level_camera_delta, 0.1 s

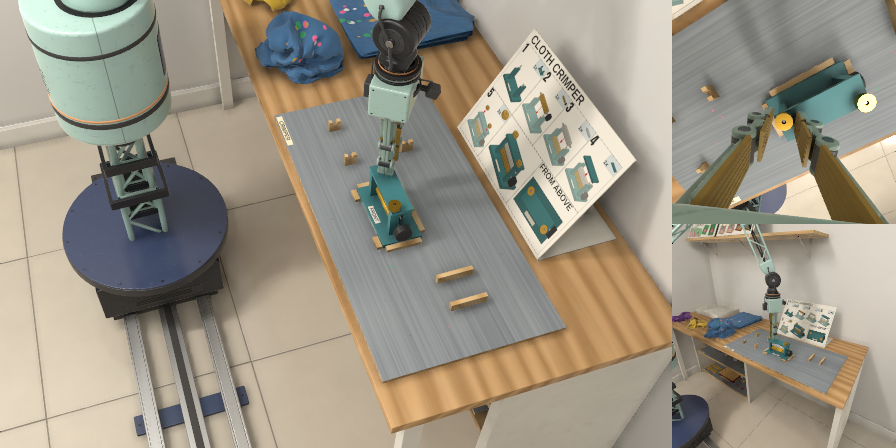R 132 1258 1199, 0 100 0, -30 0 -95, 34. Base. Camera 1385, 1 78 63, 100 -2 0

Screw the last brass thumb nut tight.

R500501500500478500500 B500500500
